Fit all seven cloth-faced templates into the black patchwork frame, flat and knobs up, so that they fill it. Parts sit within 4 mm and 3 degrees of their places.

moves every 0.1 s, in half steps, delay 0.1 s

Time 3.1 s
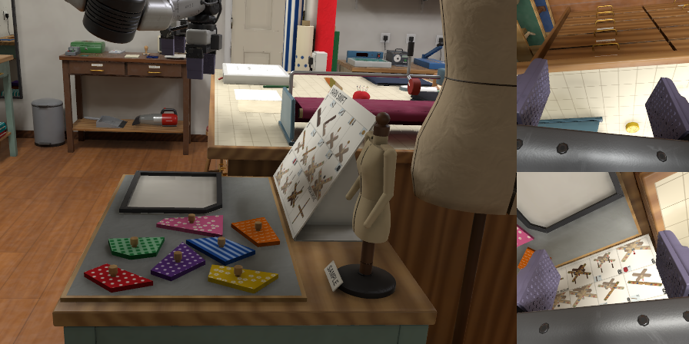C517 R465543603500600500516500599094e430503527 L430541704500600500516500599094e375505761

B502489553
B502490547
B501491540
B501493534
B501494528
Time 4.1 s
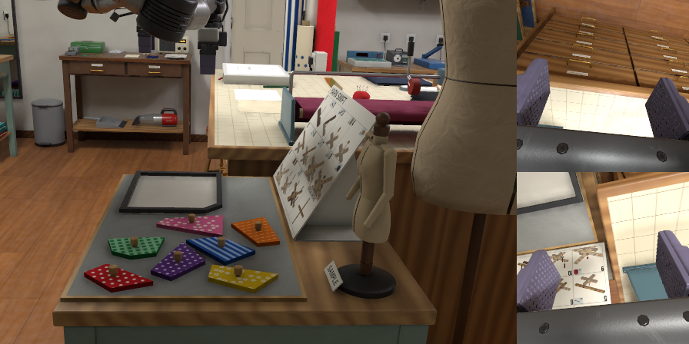C517 R466543624500600500492500600094e453503543 L408541713500600500492500600094e338505754

hold
hold
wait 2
R500508500e500508500 L500508500e500508500
R500520500e500520500 L500520500e500520500
R500534500e500534500 L500534500e500534500
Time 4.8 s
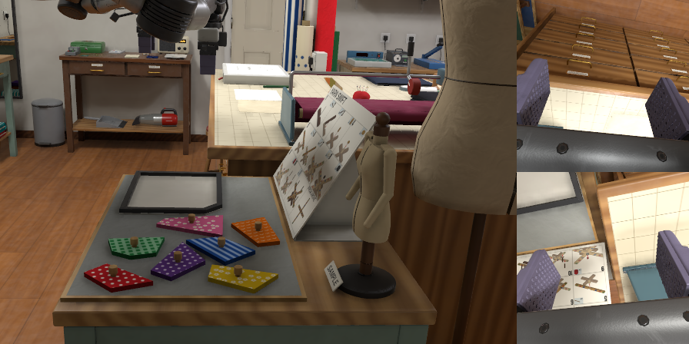C517 R467544624500600500492500600094e453503543 L408541713500600500492500600094e338505754

R500546500e498542500 L500546500e498542498
R500550500e498546500 L500550500e498544498
R500548500e498544500 L500548500e498542498
R500538500e500540500 L500540500e500540500
R500538500e500540500 L500538500e500540500
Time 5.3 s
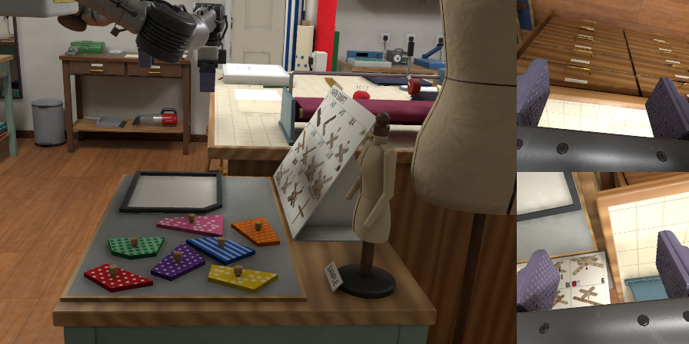C517 R466557623500600500492500600094e452517543 L408554713500600500492500600094e338518753

R500540500e500540500 L500540500e500540500
R500540500e500538500 L500540500e500540500
R500540500e500538500 L500538500e500540500
R500538500e500540500 L500538500e500540500
R500538500e500540500 L500538500e500540502
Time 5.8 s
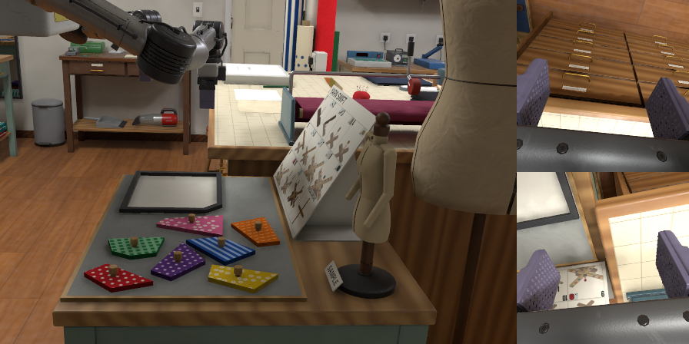C517 R466567624500600500492500600094e452525543 L408564713500600500492500600094e338527753

R500536500e502538500 L500536500e502540502
R500526500e504534500 L500526500e504536504
R500512500 L500514500
L500504500
hold
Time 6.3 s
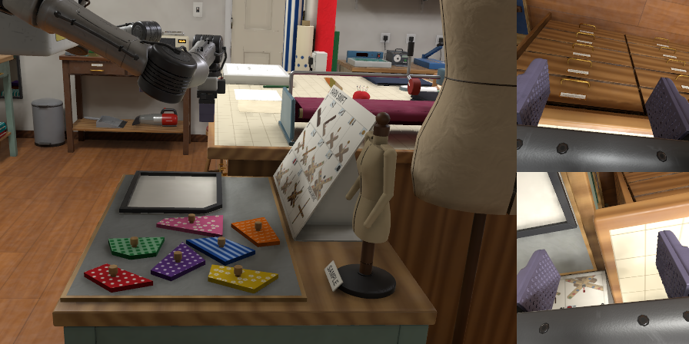C517 R466574623500600500492500600094e453534543 L408572713500600500492500600094e338536754

R500504500
hold
R500502498500500500460
R497502484500498500460
R495504464500496500460
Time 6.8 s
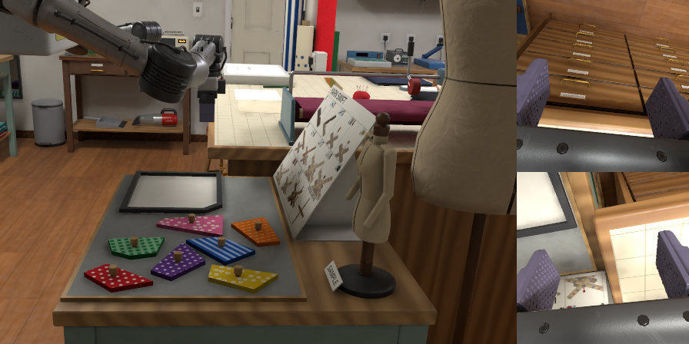C517 R466574623500600500492500600094e453534543 L408572713500600500492500600094e338536754

R491508439500494500500
R489510419500492500460
R485512405500490500460
R485514399500488500460
R485514397500486500466
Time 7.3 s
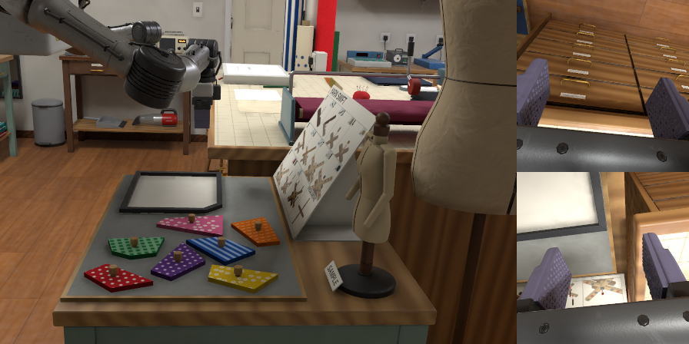C517 R464576606500600500486500599065e448534526 L408572713500600500492500600094e338536754

R485514397498486502500
R483514397498486502500e454476408
R483514397500484500500e448470408
R485512397500484500500
R485514397500482500500
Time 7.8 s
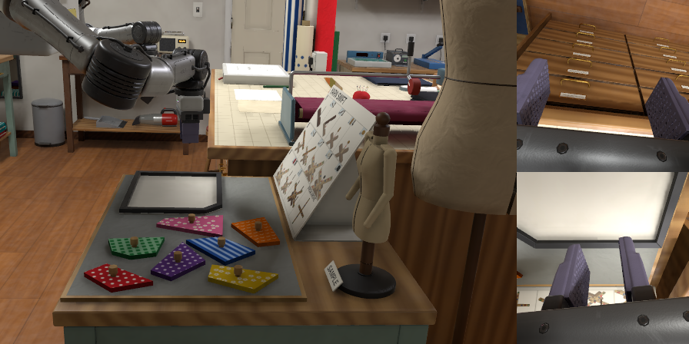C517 R459580578500600500472500596031e435529500 L408572713500600500492500600094e338536754

R485514397500482500500
R485514397498484500500
R485514397498484500500
R485514397500482500500
R483512395500484500500
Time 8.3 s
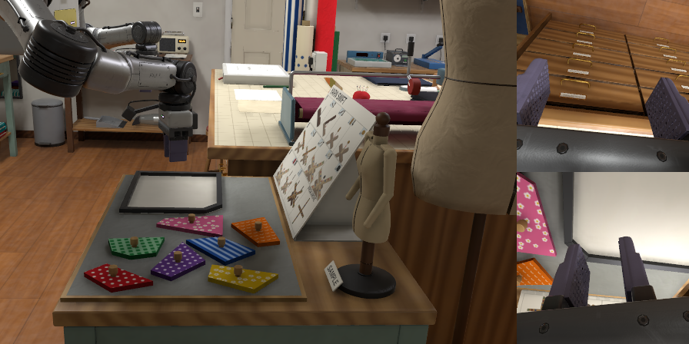C517 R455584550500600500457500590031e417521480 L408572713500600500492500600094e338536754

R483512395500484500500
R485514397500484500500
R485514397500484500500
R485514397498486500500
R485514397498488500500
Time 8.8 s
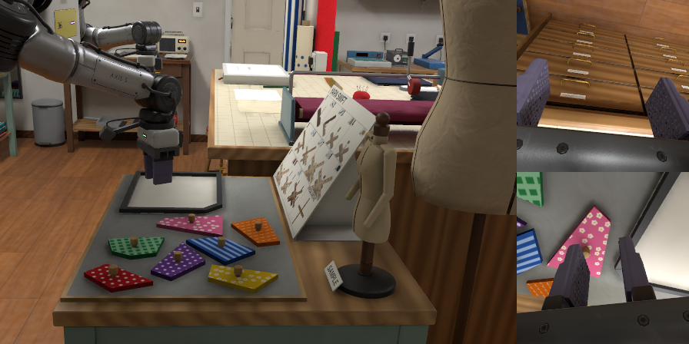C517 R450588519500600500443500582031e394507467 L408572713500600500492500600094e338536754

R485520401500488500500
R486526409500490500500
R489536427500492500500
R493542448500494500500
R496542472
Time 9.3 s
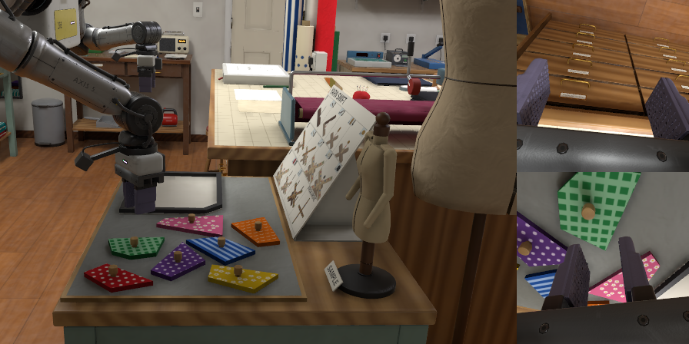C517 R446595495500600500435500576031e387502464 L408572712500600500492500600094e338536754

R497532490
R500518498
hold
R500502500
hold
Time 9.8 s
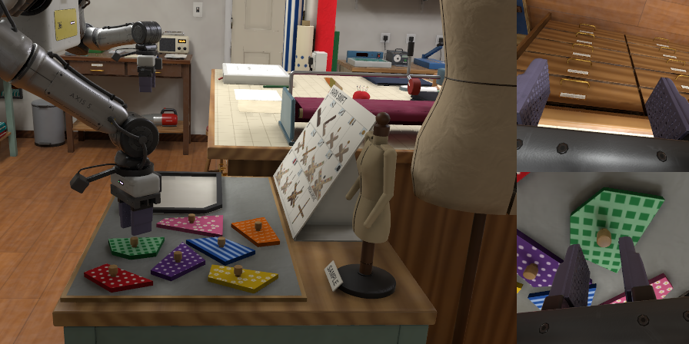C517 R446601492500600500435500576031e388504465 L408572713500600500492500600094e338536754

hold
hold
R500510500
R498522500
R496528500
R498528500500500500494
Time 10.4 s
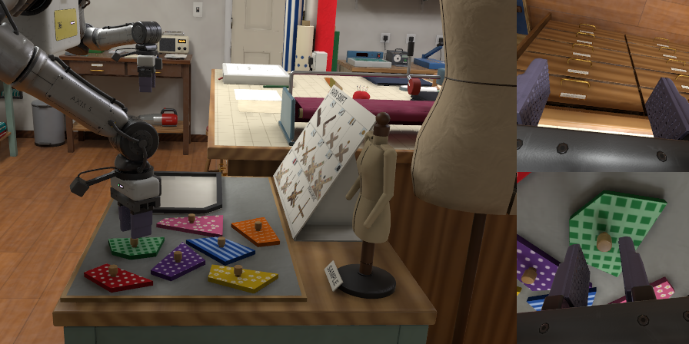C517 R446603493500600500435500576031e389506465 L408572713500600500492500600094e338536754

R500522498
R500514500
hold
hold
R500500500500500500475
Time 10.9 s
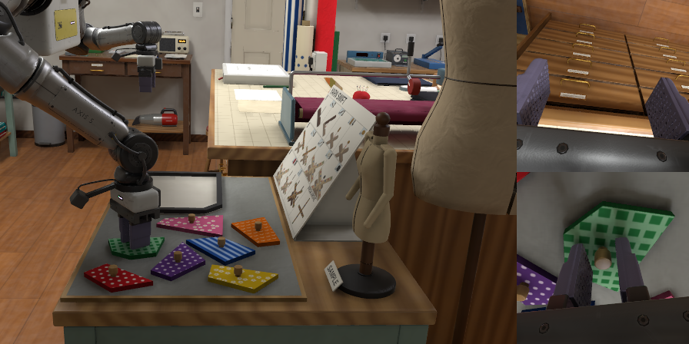C517 R445608493500600500435500576025e390508466 L408572713500600500492500600094e338536754

hold
hold
hold
hold
hold
R500480500
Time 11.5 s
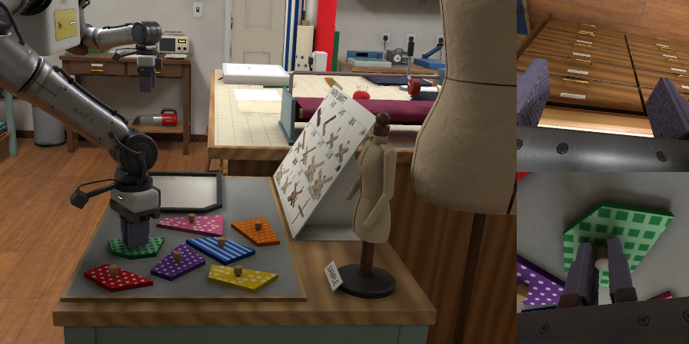C517 R445608493500600500435500576013e390508466 L408572713500600500492500600094e338536754

R500458504500498500500
R510442521500490500500
R518438545500480500500
R528454572500464500500
R534476591500452500500e548526516
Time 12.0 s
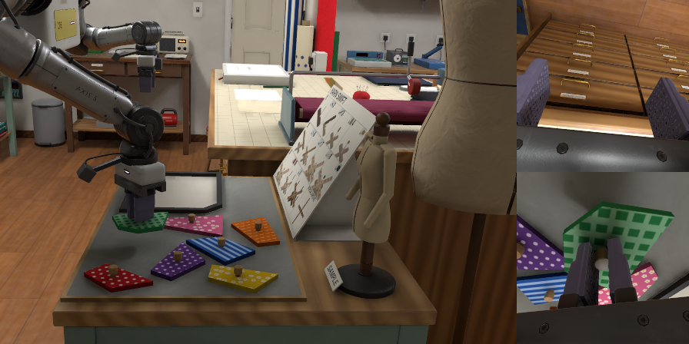C517 R448596499500600500427500568013e389504465 L408572712500600500492500600094e338536754

R537492601500442500500e562534523
R539496599500436500500e567538528
R537500597500434500500e567540534
R537500595500434500500e568538538
R537500597502436500500e572536546
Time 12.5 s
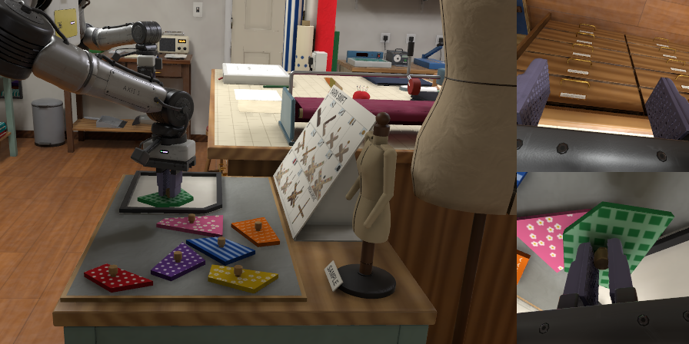C517 R458594526500600500401500517013e404513471 L408572713500600500492500600094e338536754

R537502597502436500500
R537508595500442500500
R534516587500452500500
R526528570500466500500
R516538545500480500500
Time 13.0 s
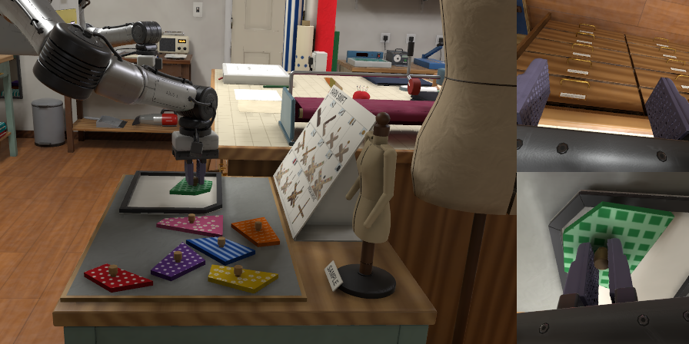C517 R468596551500600500406500465013e423523485 L408572713500600500492500600094e338536754

R506538522
R501532506
R500518500
hold
hold
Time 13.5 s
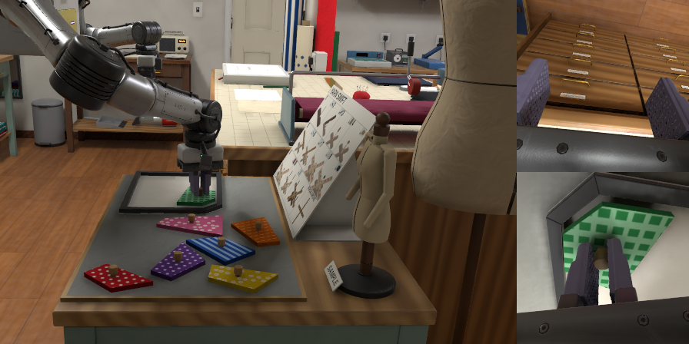C517 R469604555500600500408500460013e427528491 L408572713500600500492500600094e338536754

hold
R500500498500498500500
R500504500
R500506500
R500508500
R500510498
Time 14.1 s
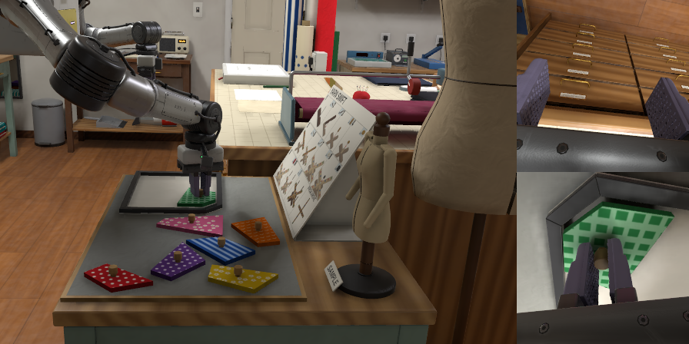C517 R469605555500600500409500459013e427529491 L408572713500600500492500600094e338536754

R502510498
R504508498
R504506498
R504504498
hold
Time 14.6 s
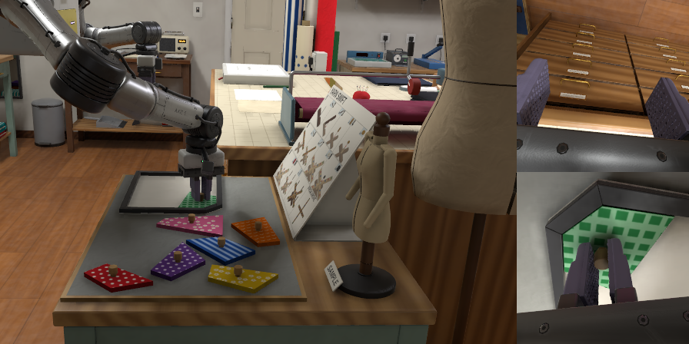C517 R470607554500600500409500459013e427530492 L408572713500600500492500600094e338536754

hold
R500500500500500500518
hold
hold
hold
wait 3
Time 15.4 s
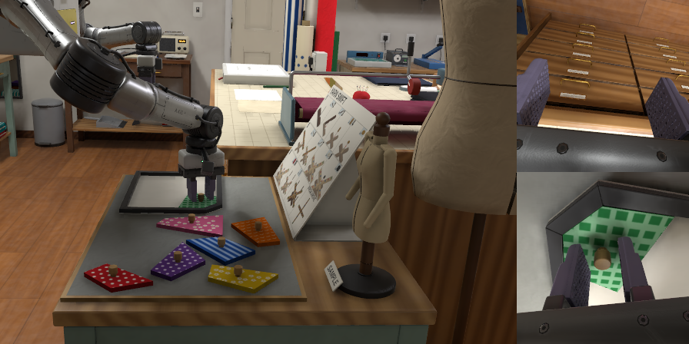C517 R470607554500600500409500459031e427530492 L408572713500600500492500600094e338536754

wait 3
R502480500
R501462494
R510450473500500498500
R515452448498500498500
R523466424496500498500e479460466
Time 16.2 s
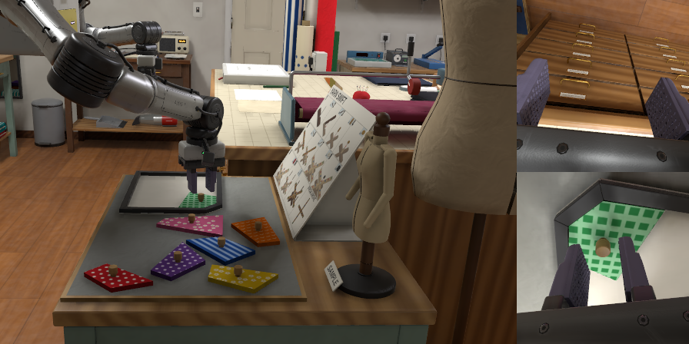C517 R471600552500600500409500459031e426526489 L408572713500600500492500600094e338536754

R526482409496500498500
R529492401496500498500
R529498401494500499500
R531500401494500497500
R531500401494500497500
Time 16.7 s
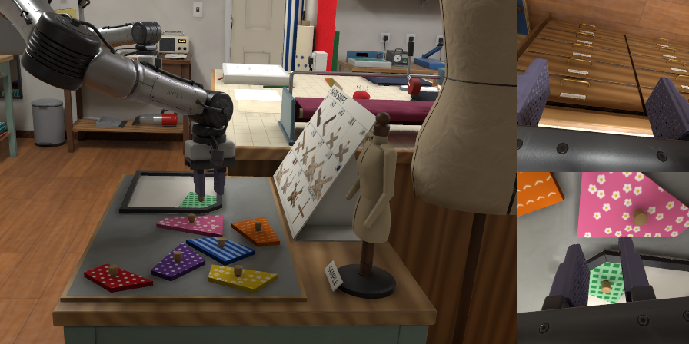C517 R478595528502600496409500459031e420518481 L408572713500600500492500600094e338536754

R529500401492500497500
R529500401492500497500
R529500401494500497500
R529500401494500497500
R529498401492500497500e502490498
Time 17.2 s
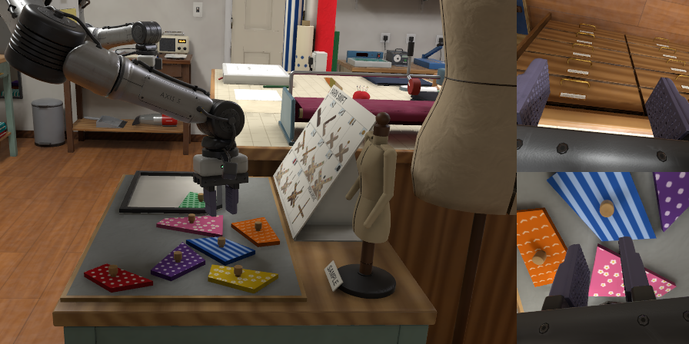C517 R486595501505599490409500459031e415515477 L408572713500600500492500600094e338536754

R530500403494500497500
R530500407494500497500
R526504413494500497500
R522510428
R517518442
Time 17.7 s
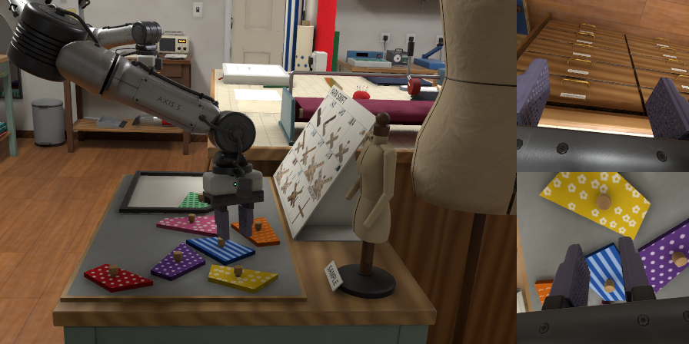C517 R494596473508598484409500459031e417516479 L408572713500600500492500600094e338536754

R511522465498500500500
R506520481
R501512494
R500504498
hold
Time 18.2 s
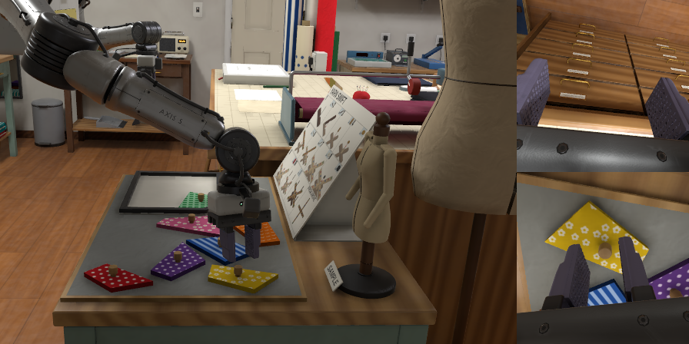C517 R496600466507598483409500459031e420519481 L408572713500600500492500600094e338536754

hold
R500512502
R500524502500498498500
R500530502
R500530500498500500494
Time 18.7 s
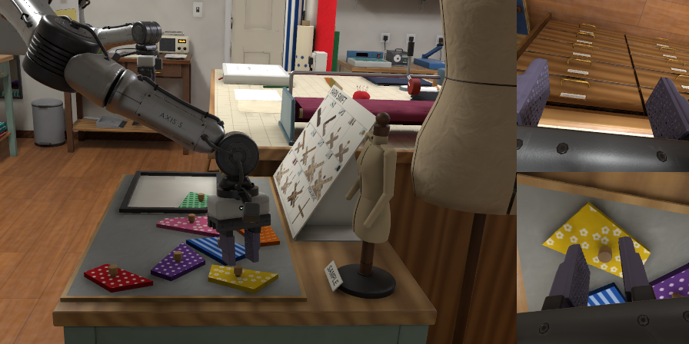C517 R496603466508598483409500458031e420520482 L408572713500600500492500600094e338536754

R500522500
R500514500500500500500
R500506500
hold
hold
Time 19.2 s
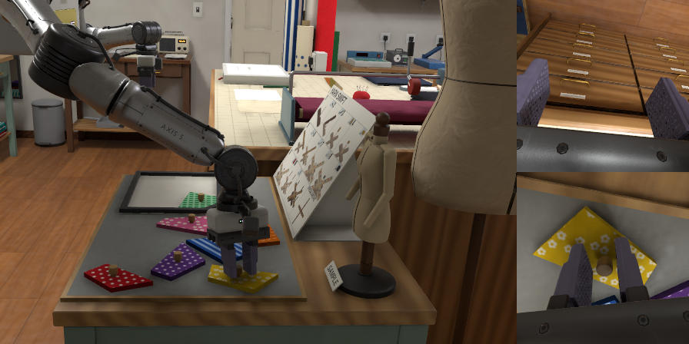C517 R496608466508598483409500458025e422523484 L408572713500600500492500600094e338536754

R500500500500500500475
hold
hold
hold
hold
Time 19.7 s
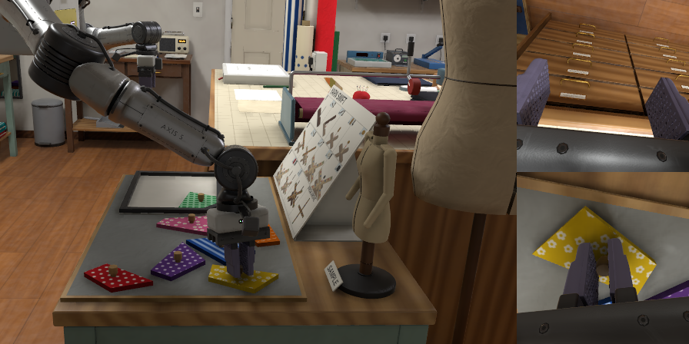C517 R496608466508598483409500458013e422523484 L408572713500600500492500600094e338536754

hold
R500480500
R498456504500502500500
R494440523500506500500
R488438549500510500500e477458472
R483456578500518500500e486466481
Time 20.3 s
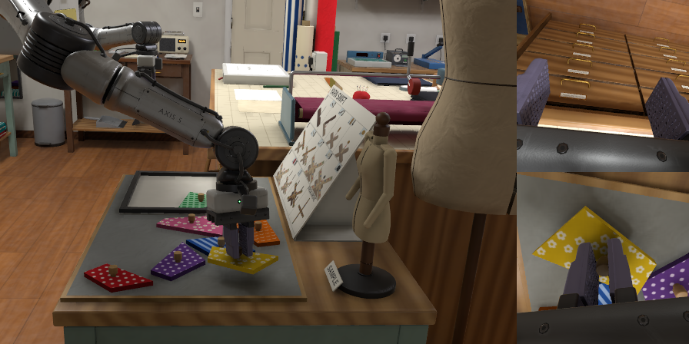C517 R495598470508598482408500461013e419519480 L408572712500600500492500600094e338536754

R476476594502526502500
R473492605502530502500
R473498607500532500500
R473502607500536500500
R473502607500538500500
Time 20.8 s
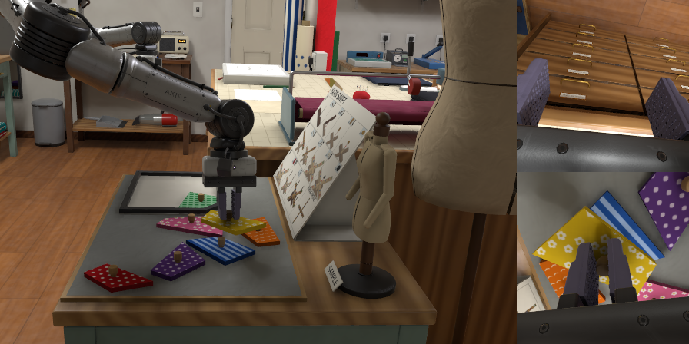C517 R488593499503598480401501489013e418515479 L408572713500600500492500600094e338536754

R473500605500540500500
R473500605502540502500e528514524
R473502605502540502500e531516527
R473500605500540500500e533518531
R473500605500542500500
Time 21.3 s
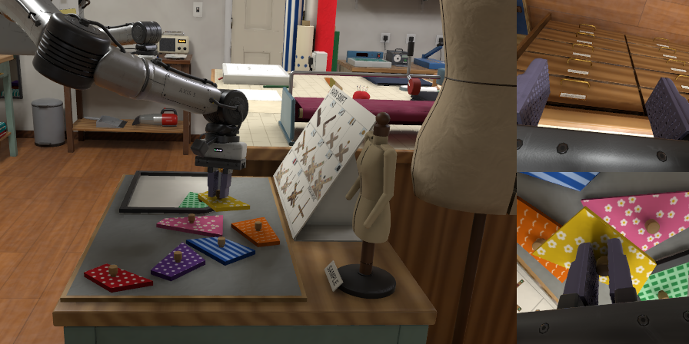C517 R482593524496598481403500523013e424519484 L408572713500600500492500600094e338536754

R473500605500542500500
R473500605500540500500
R473502607500538500500
R473500607502536500500
R473502605502532500500
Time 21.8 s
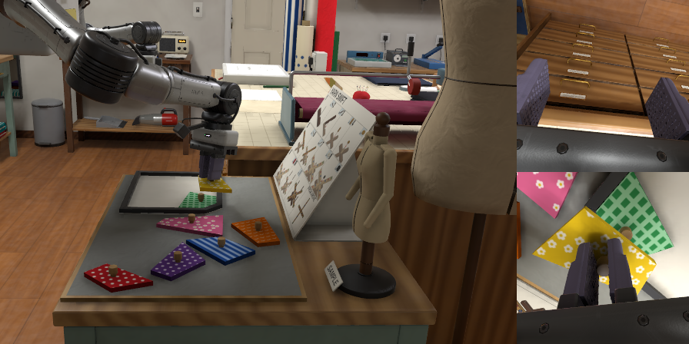C517 R474593553490598483418501557013e433526495 L408572713500600500492500600094e338536754

R475508601500528502500e531528557
R476514594500526500500e529528560
R482526574500520500500
R486540547500512500500
R492540523
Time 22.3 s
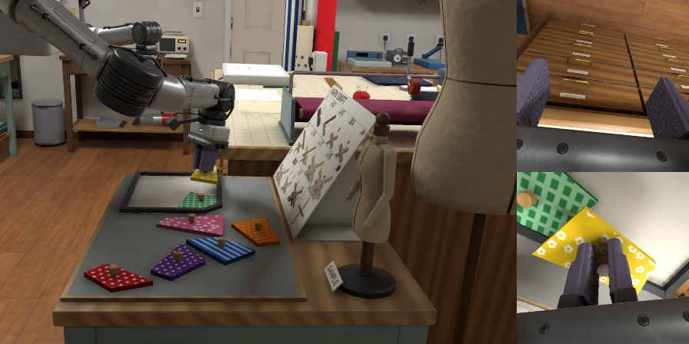C517 R468599578486598487433500574013e440537512 L408572713500600500492500600094e338536754

R499530506
R502516500
hold
R500500500
hold
R500500500
R500504500
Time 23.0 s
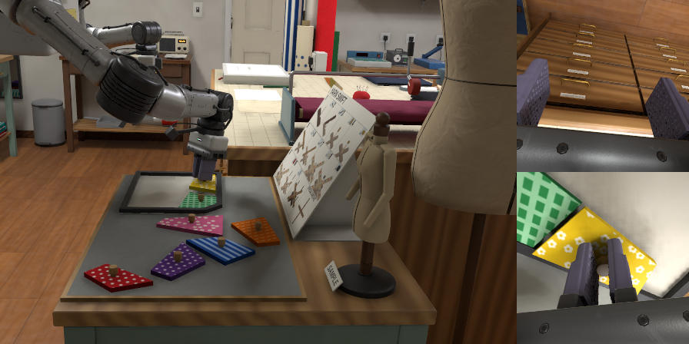C517 R468603579486598487433500575013e440539514 L408572713500600500492500600094e338536754

R500508500
R500510500
R500510500
R502508498
R504508496
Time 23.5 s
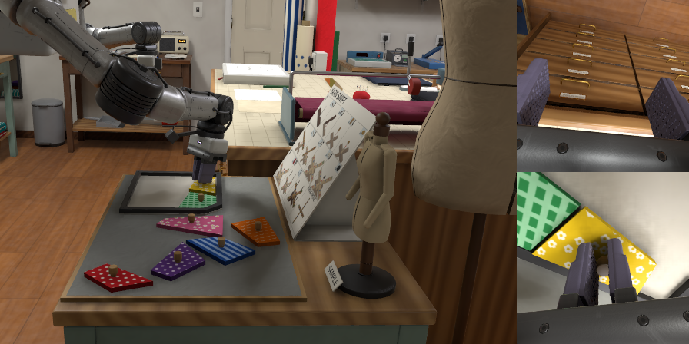C517 R468605579486598487433500575013e439540514 L408572713500600500492500600094e338536754

R504506496
R504506498
hold
R500500500
hold
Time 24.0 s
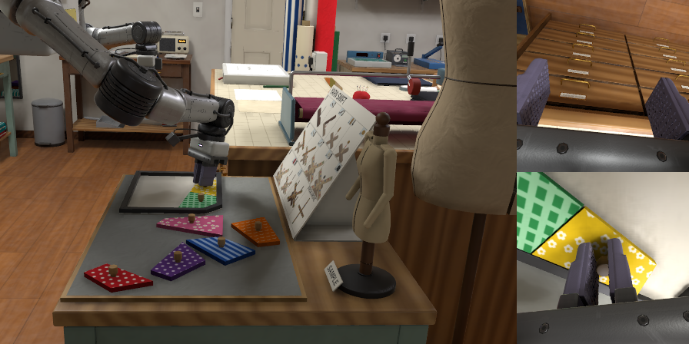C517 R468607578486598487433500575013e439540514 L408572713500600500492500600094e338536754

hold
hold
hold
hold
R500500500500500500518
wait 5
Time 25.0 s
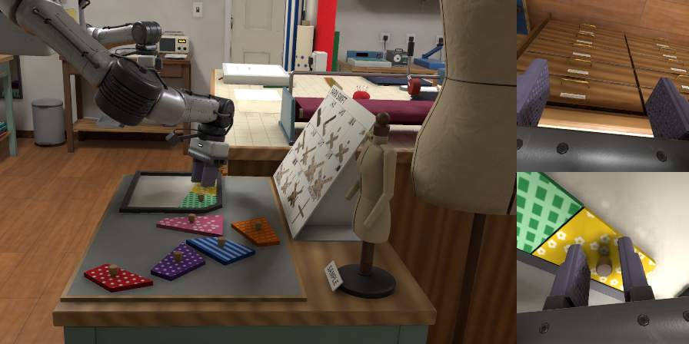C517 R468607578486598487433500575031e439540514 L408572713500600500492500600094e338536754

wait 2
R500480500
R503460494
R518452472502500500500
R530456449504500498500
R542470428504500496500
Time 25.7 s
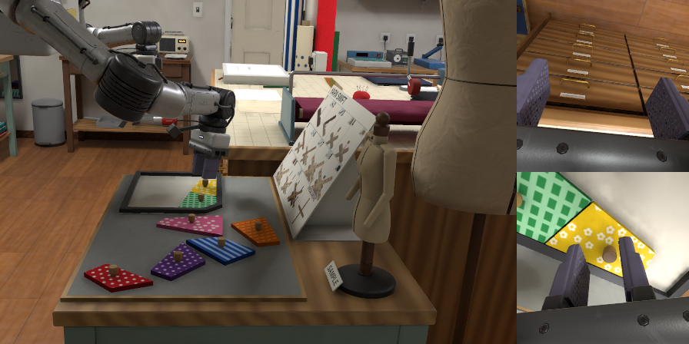C517 R470600576486598487433500575031e439537511 L408572713500600500492500600094e338536754

R547486418504500496500
R550496413505500493500
R552500413507500493500
R552500411505500493500
R552500411505500491500e483478469
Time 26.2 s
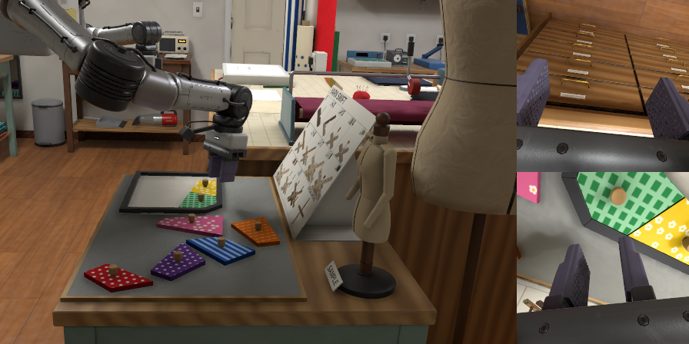C517 R483596554491599492433500575031e434530499 L408572713500600500492500600094e338536754

R552500413507500491500e486480473
R552502413505500493500e486486479
R549502415505500493500e491490485
R547504421505500493500
R540510434
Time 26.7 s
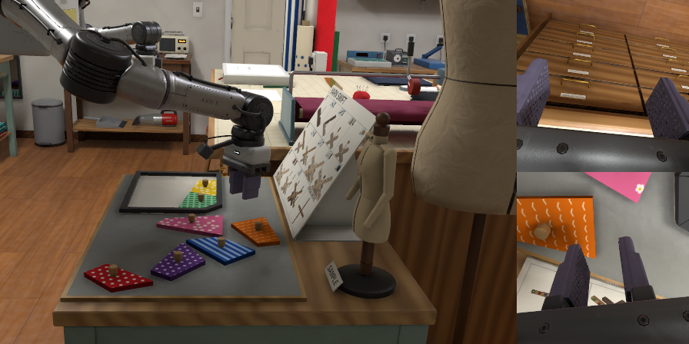C517 R497596530497600498433499574031e430526492 L408572713500600500492500600094e338536754

R530516449502500496500
R519520468
R509520483
R503514494
hold
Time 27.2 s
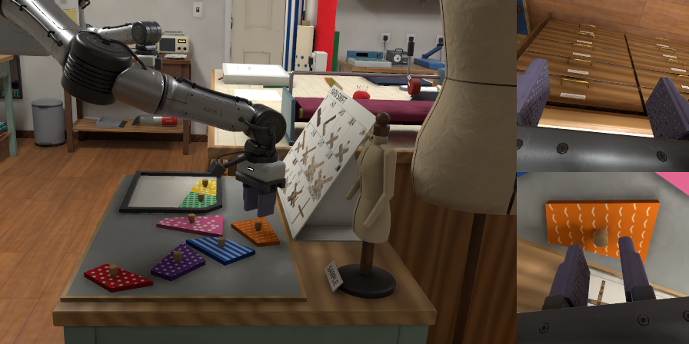C517 R504601518500600500433500574031e431527494 L408572713500600500492500600094e338536754

hold
hold
R500512500
R500522500500502500500
R500528502
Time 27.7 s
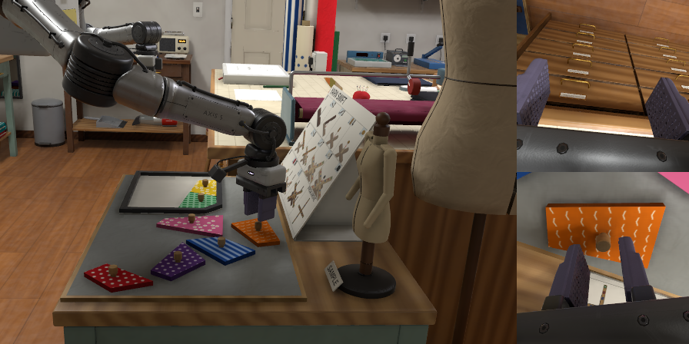C517 R504603518500600500433500575031e431528494 L408572713500600500492500600094e338536754

R502526502500500500494
R502522500
R500514500
R498508498
hold
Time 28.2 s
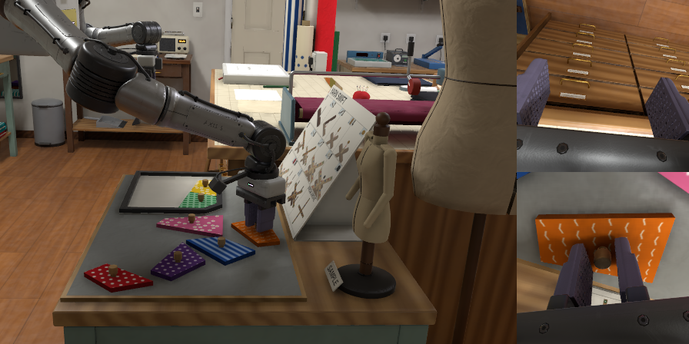C517 R504608518500600500434500575025e432531496 L408572713500600500492500600094e338536754

R500500500
R502498500500500500475
hold
hold
hold
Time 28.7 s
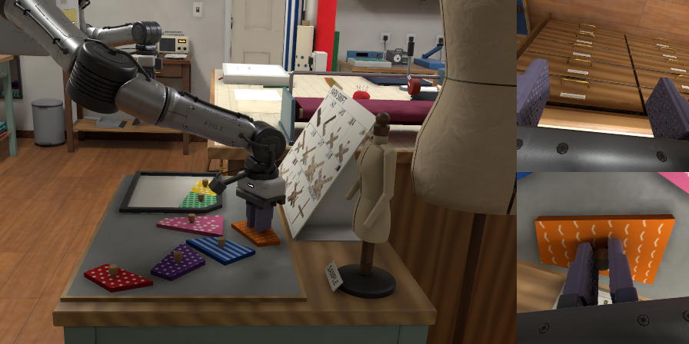C517 R504608518500600500434500575013e432531497 L408572713500600500492500600094e338536754

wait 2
R498480502
R494458503500498500500
R479440510500492500500
R458438522502484500500
R433454536500470500500e466468455
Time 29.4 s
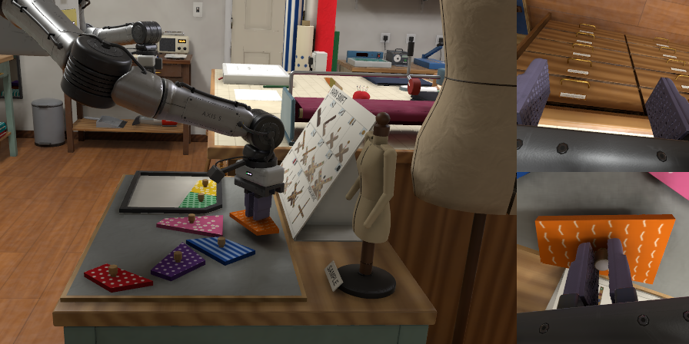C517 R501599520500600500430500572013e428526490 L408572713500600500492500600094e338536754

R414476546500458502500e464474459
R404492551500450502500
R402500553500444502500
R404502553500442502500
R406500551502442502500
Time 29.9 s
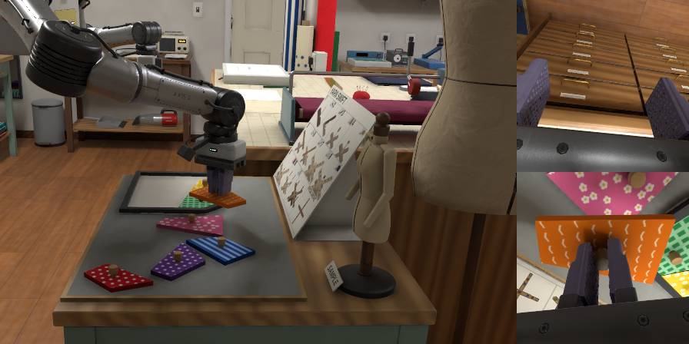C517 R477594532500600500407500536013e418521481 L408572713500600500492500600094e338536754

R404502551502442500500
R404502551500444500500
R406508551500450500500
R416516546500458502500
R435528534500470502500
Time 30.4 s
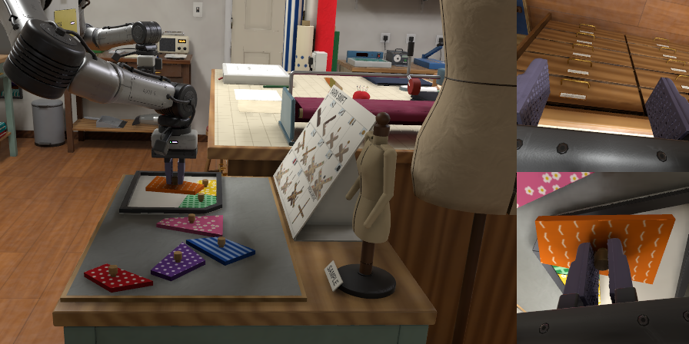C517 R454594545501600500400501490013e414522478 L408572713500600500492500600094e338536754

R458538524500482500500
R479540512
R492532505e505510508
R500516500
R502504500
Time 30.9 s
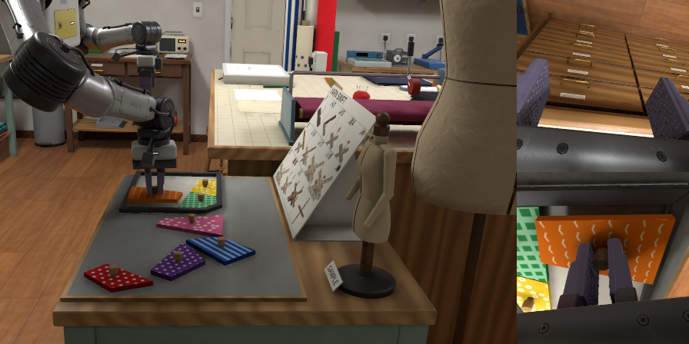C517 R444603550500600500403500475013e414527480 L408572713500600500492500600094e338536754

hold
hold
R500502500
R500506498500498502500
R500508498
R500510500
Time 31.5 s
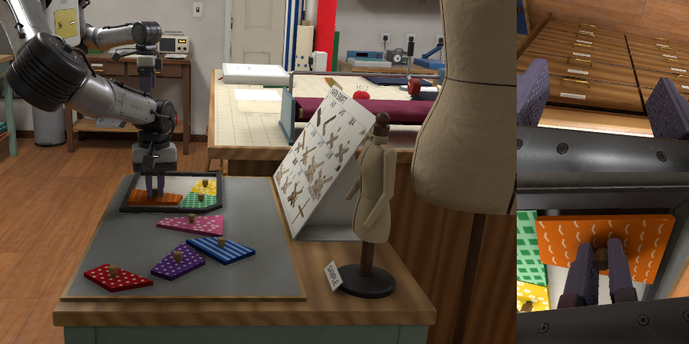C517 R444604550500600500403500475013e414527481 L408572713500600500492500600094e338536754

R500510500
R500508496
R499506494
R498506496
R500504498
